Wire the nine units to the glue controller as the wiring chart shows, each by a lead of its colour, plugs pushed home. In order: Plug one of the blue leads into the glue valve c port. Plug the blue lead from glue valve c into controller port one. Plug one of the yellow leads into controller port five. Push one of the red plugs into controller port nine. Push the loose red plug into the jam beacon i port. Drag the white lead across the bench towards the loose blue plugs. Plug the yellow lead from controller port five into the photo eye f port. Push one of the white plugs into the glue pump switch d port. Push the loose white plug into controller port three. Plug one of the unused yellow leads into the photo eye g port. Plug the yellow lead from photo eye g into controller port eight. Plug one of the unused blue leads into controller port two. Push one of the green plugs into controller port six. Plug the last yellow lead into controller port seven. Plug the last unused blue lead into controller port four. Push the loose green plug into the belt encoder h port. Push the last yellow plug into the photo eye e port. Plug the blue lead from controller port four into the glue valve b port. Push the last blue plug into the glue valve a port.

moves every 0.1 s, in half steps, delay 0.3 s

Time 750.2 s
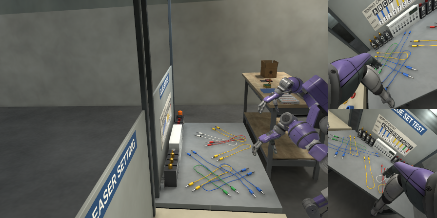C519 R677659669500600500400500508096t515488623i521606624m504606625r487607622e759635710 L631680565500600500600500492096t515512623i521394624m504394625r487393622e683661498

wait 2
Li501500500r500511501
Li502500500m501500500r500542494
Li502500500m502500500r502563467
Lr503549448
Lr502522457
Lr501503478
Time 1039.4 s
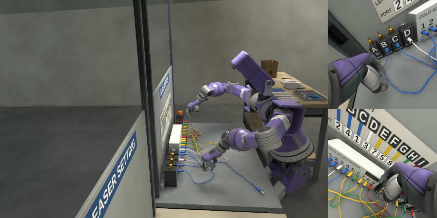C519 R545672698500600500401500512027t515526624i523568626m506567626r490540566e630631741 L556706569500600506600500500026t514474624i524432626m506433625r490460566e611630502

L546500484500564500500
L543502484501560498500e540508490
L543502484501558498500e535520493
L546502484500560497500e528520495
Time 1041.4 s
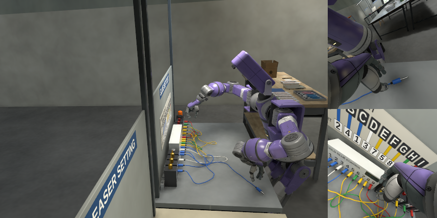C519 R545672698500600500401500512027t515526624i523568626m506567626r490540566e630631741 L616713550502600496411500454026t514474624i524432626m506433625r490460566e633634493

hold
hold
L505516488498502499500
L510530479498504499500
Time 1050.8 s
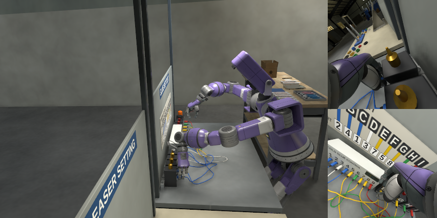C519 R545672698500600500401500512027t515526624i523568626m506567626r490540566e630631741 L513714565494600500490499600007t513464624i523443626m506441625r490457555e578649555

hold
L486498504
L490498502
L495498503
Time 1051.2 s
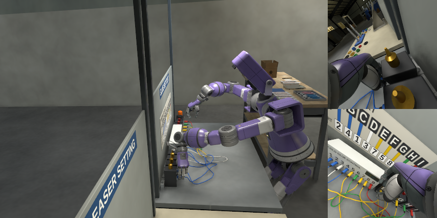C519 R546672698500600500401500512027t515526624i523568626m506567626r490540566e630631741 L513714565494600500490499599007t512464624i522442626m506441625r490457555e577649557

L496498502500502503500
L496498502
hold
hold
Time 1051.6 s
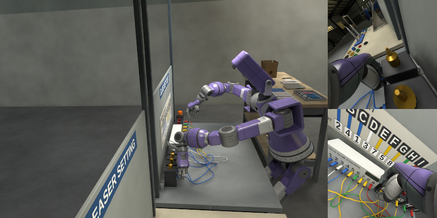C519 R545672698500600500401500512027t515526624i523568626m506567626r490540566e630631741 L513714565493600500490499600007t513464624i523442626m506441625r490457555e578649555

Lt503482493i499511496m499508496
L496496502t500497499i500502499m500502499
L499490502t500501500i500499500m500499500
L503480500t500501500i499499500m501499500
L514462499t500502500i499498500m500498500e501474472
L529448496i500497500r500501502
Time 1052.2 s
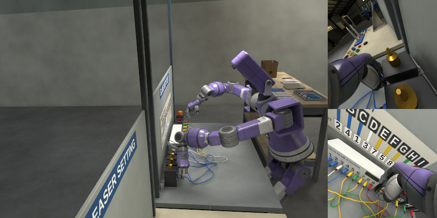C519 R545672698500600500401500512027t515526624i523568626m506567626r490540566e630631741 L513713565493600500491499600009t513465624i523441626m506441625r490457555e578649555

L542434494t501507500i500492499m500493500r500501505
L549430492t502507500i501493499r500503506e510450445
L551428493i501495500r500502506e510432451
L551436493r500501505e513434461
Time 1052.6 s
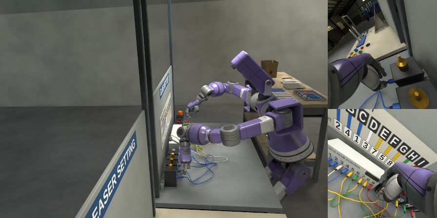C519 R545673698500600500401500512027t515526624i523568626m506567626r490540566e630631741 L517704565492600500491499600013t513467624i523439626m506438625r490458557e578645548

L538454496r500500504e512448474
L522474495e507470485
L510490498t500500501
hold
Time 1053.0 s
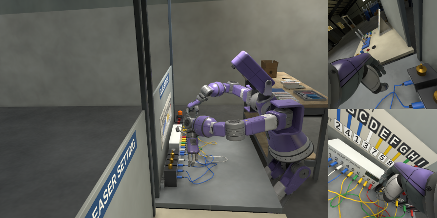C519 R545672698500600500401500512027t515526624i523568626m506567626r490540566e630631741 L528690564491600500491499600026t515473624i524432626m506433625r490460564e581633537

L500498500
hold
hold
hold
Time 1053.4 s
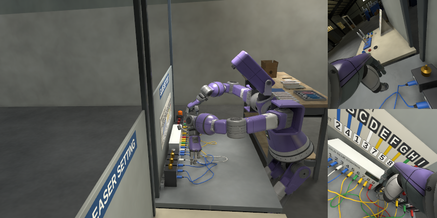C519 R545673698500600500401500512027t515526624i523568626m506567626r490540566e630631741 L530688563492600500491499600026t515474625i524432626m506433625r490460566e582629536

hold
hold
hold
hold
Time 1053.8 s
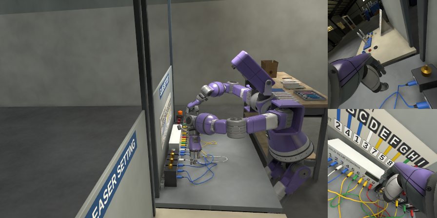C519 R545673698500600500401500512027t515526624i523568626m506567626r490540566e630631741 L530687563493600500491499600026t515473625i524432626m506433625r490460566e582629536

hold
hold
hold
hold
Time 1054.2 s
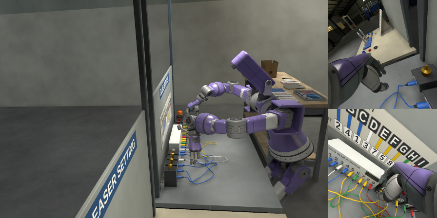C519 R545673698500600500401500512027t515526624i523568626m506567626r490540566e630631741 L530687563493600500491499600026t515473625i524432626m506433625r490460566e582629536

done
